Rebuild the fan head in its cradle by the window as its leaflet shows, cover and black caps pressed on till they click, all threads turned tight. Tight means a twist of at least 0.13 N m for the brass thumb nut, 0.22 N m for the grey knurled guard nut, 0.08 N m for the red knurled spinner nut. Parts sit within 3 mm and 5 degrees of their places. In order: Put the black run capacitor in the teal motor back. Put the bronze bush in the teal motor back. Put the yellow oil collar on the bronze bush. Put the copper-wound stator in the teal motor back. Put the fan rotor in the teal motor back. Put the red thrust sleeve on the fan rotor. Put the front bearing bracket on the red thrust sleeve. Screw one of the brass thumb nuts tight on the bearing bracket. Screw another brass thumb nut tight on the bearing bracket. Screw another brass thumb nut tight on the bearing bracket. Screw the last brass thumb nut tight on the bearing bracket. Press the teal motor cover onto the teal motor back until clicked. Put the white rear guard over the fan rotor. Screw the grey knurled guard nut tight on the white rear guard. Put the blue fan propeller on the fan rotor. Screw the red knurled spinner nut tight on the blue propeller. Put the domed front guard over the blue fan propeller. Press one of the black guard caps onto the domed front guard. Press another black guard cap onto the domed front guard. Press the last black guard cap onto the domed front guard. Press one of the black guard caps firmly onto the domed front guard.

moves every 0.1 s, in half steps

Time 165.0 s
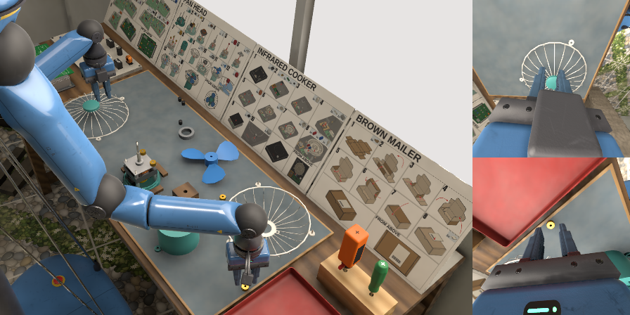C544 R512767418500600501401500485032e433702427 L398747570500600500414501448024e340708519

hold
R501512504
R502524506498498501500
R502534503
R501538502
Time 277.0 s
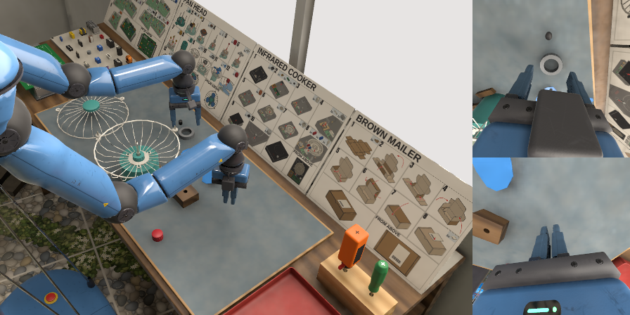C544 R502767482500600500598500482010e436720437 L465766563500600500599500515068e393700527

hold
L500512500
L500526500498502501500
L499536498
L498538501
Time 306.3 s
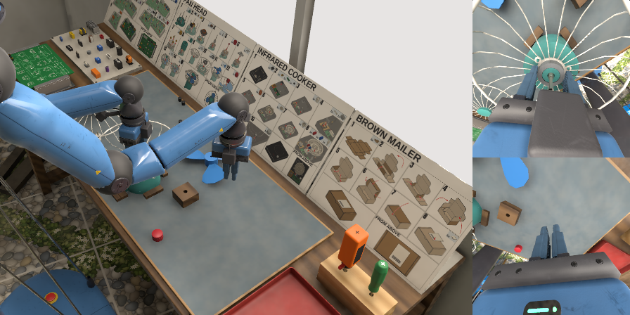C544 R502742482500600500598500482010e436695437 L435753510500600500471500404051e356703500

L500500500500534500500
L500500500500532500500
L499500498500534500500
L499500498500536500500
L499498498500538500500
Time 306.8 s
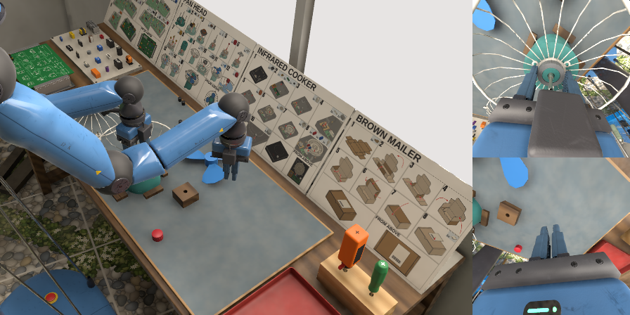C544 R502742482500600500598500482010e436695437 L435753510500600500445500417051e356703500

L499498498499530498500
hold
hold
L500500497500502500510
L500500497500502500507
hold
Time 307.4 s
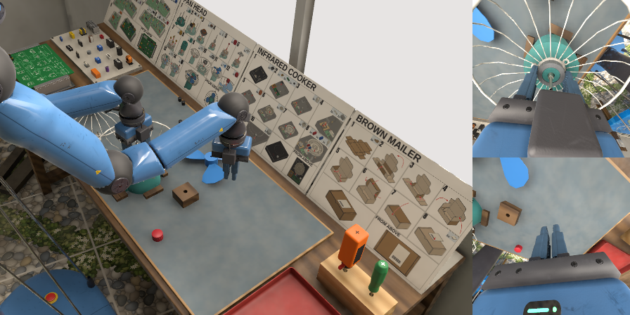C544 R502742482500600500598500482010e436695437 L435753510500600500435500424051e356703500

hold
hold
hold
hold
hold
R492500525499496498540 L498476504
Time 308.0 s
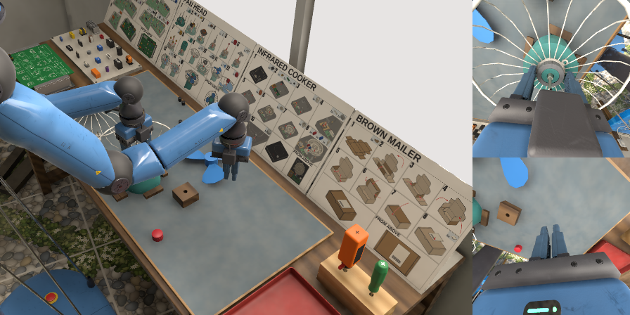C544 R502742482500600500598500482010e436695437 L435753509500600500434500425058e356703500

R483500549499490498540 L498452507
R477502570500486500540 L492452522500496500500
R471502582500484500540 L485462543501490502500
R469502589500482500529 L475470568501480502500
R470502591500482500500 L468476588500474500500
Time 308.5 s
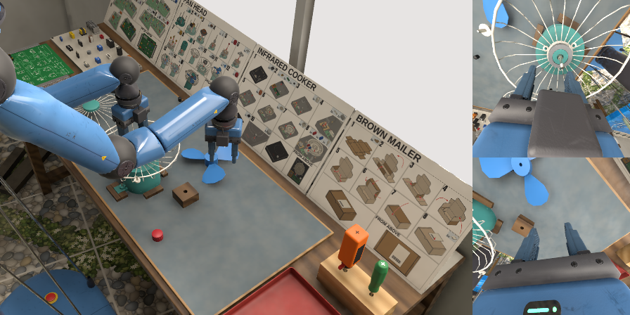C544 R496743501500600500600500495057e437691447 L432742519500600500441500420058e356703502

R469502589500482500500 L464484596500472500500
R470502588500482500500 L464490598500470500500
R472502584502484499500 L464494598501470502500
R475502577503486500500 L464500598501472502500
R479500558501488502500 L464504598501472502500
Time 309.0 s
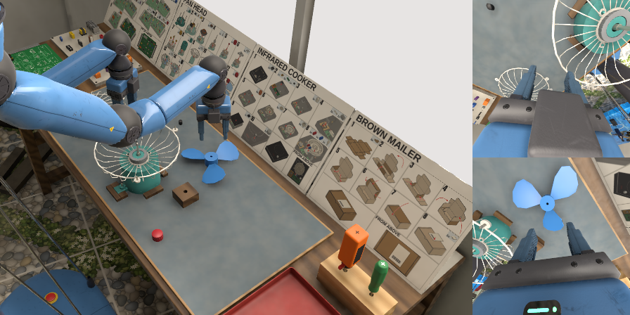C544 R488744525500600499599500511058e439681462 L422739546500600500465500406058e355703509

R488498536500492500500 L464508598501470502500
R495500517 L465510597500472500500
L467512590502474499500
L474510567503480500500
L484504544501486502500
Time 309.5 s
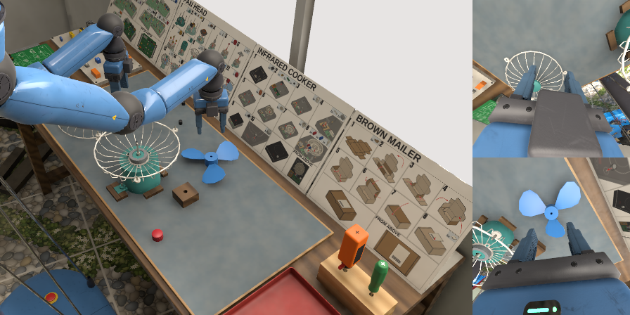C544 R486744530500600499599500515058e439677466 L413742571500600499489499401058e356701518

L493502521
hold
hold
hold
hold
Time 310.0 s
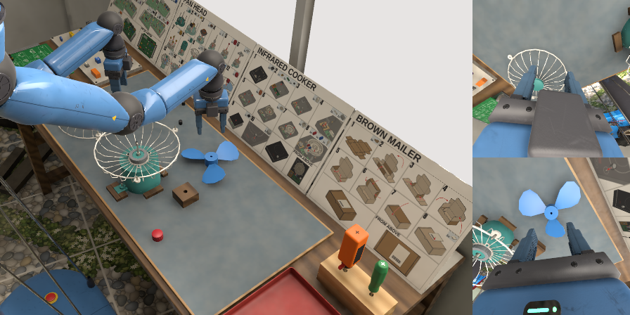C544 R486744530500600499599500515058e439677466 L412742574500600500492500400058e356700520

hold
R498504501 L500504500
R498516501e499520498 L499516498e499518498
R500532500e499540498 L499532498e499536498
R500546500e499546498 L500544500e499544498
R500550500e500542500 L501550502e499542498
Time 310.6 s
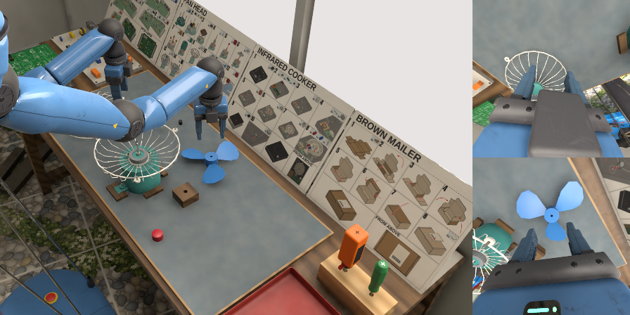C544 R486751530500600499599500515058e439684466 L412749573500600500492500400058e356707519

R500550500e500542500 L500550500e499542498
R500544500e500542500 L500544500e499542498
R500534500e499544498 L500534500e500542500
R500518500e497538497 L500520500e501534502
Re499518498 Le500514500
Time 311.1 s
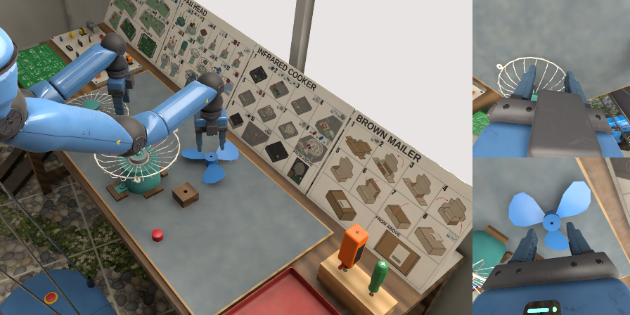C544 R486762530500600499599500515058e439695466 L412760574500600500492500400058e356718520

hold
R499500498
L499500498
hold
R500508500
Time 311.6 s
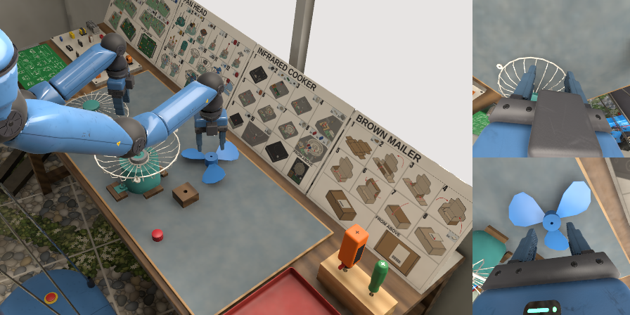C544 R486762530500600499599500515058e439695466 L412760574500600500492500400058e356718520

R500520500503500500500
R501530502
R502538499
R500536500
R500528500
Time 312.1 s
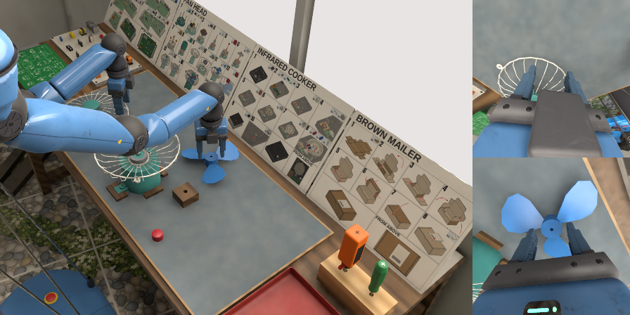C544 R486770530500600500599500515058e440694467 L412760574500600500492500400058e356718520

R500516500
R500508500
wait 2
R500498500500500500460
R500498500500500500460
R500498500500500500460
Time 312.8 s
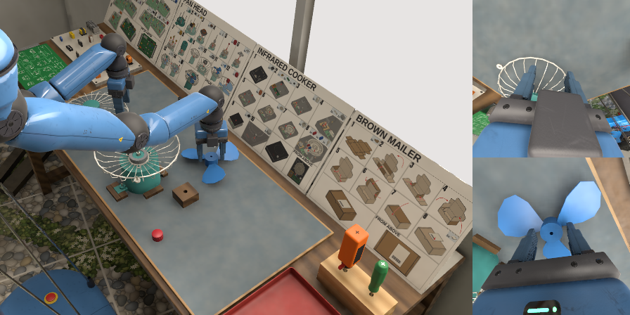C544 R486773530500600500599500515058e441693468 L412760574500600500492500400058e356718520

R499500498
hold
R500500500500500500460
R500500500500500500490
R500500500500500500490
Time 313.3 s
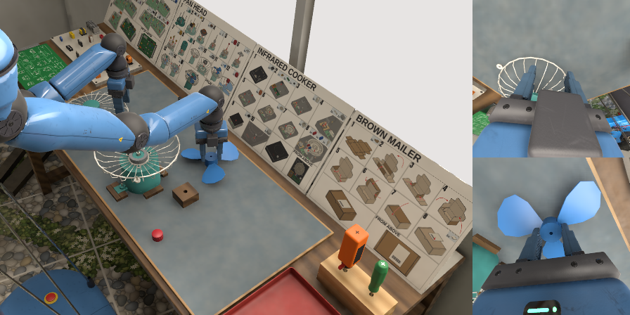C544 R486773530500600500599500515039e441693468 L412760574500600500492500400058e356718520

R500500500500500500490
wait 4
R500482500
R501468502
R510470502
R520480502
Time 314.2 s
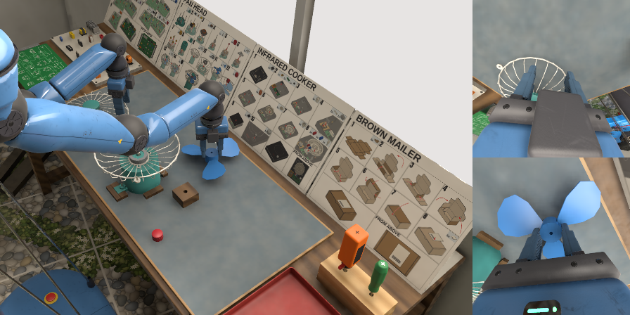C544 R487768531500600500599500515039e440694467 L412760574500600500492500400058e356718520

R525490503
R527496504
hold
R506498501
hold
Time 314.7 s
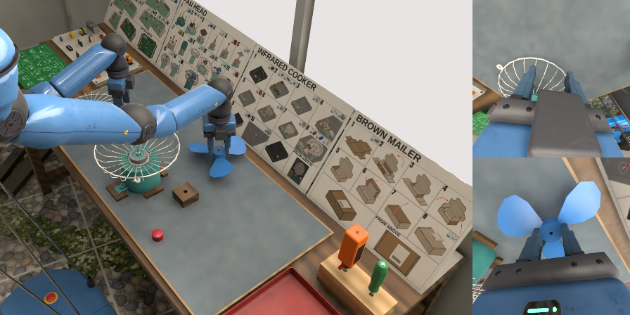C544 R492767531500600500599500515039e445688470 L412760574500600500492500400058e356718520

hold
hold
R500492500e500490500 L500492500e499492498
R500478500e500476500 L500478500e499478498
R500462500e500464500 L500464500e499464498
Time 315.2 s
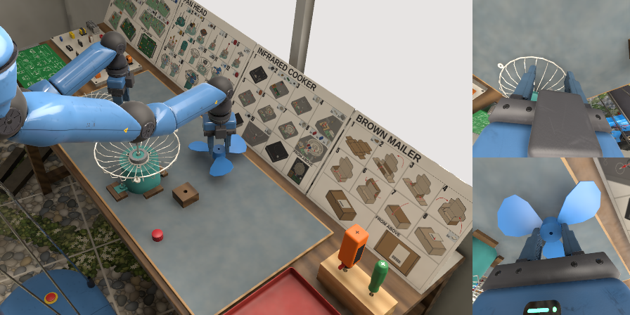C544 R492764531500600500599500515039e445686470 L412758574500600500492500400058e356716520

R499450498e499462498 L499452498e500458500
R499446498e497464497 L499446498e501458502
R499454498e499464498 L500452500e500460500
R499460498e500462500 L500460500e500462500
R500464500e500460500 L500464500e499462498
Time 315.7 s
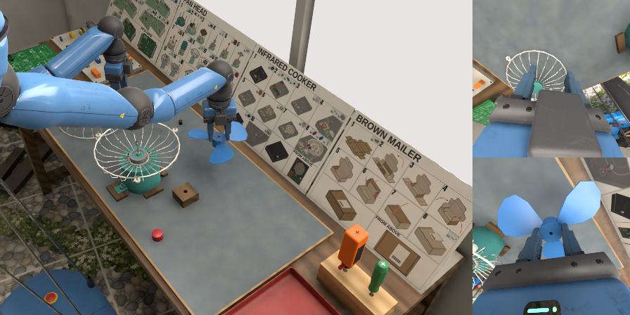C544 R492751531500600500599500515039e444675469 L412745574500600500492500400058e356705520

R500460500e500460500 L500462500e499462498
R498458501e500460500 L500458500e500460500
R497462500e500460500 L499460498e499460498
R499462498e500460500 L499462498e499460498
R500466500e501456502 L500468500e499460498
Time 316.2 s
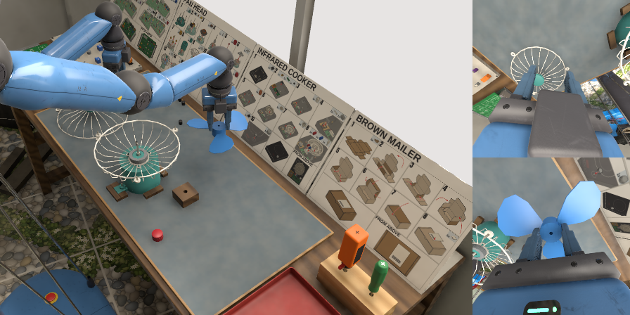C544 R492741531500600500599500515039e444664469 L412734573500600500492500400058e356694520

R500478500e503460503 L500478500e497468497
hold
hold
hold
hold
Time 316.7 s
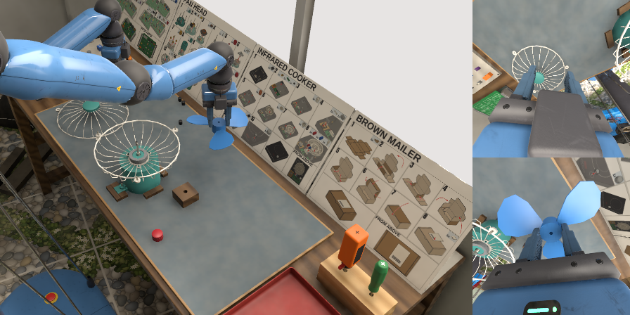C544 R492738531500600500599500515039e445659470 L412732574500600500492500400058e356689519

hold
R500476500
R497456497500498500500
R487460493500494500500
R472474487500490500500
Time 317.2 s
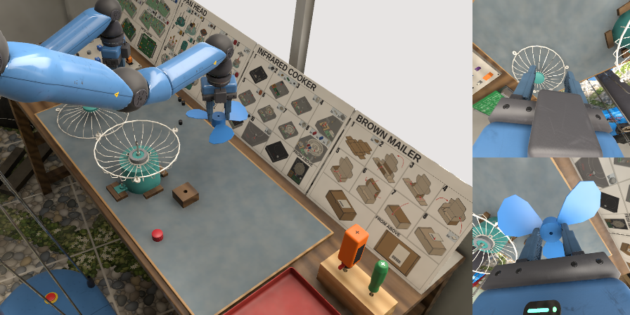C544 R491731531500600501599500517039e442663467 L412732574500600500492500400058e356689520

R445484473500478500500
R420490461498464501500
R407494454498456501500
R404494454498454501500
R402494455498452501500
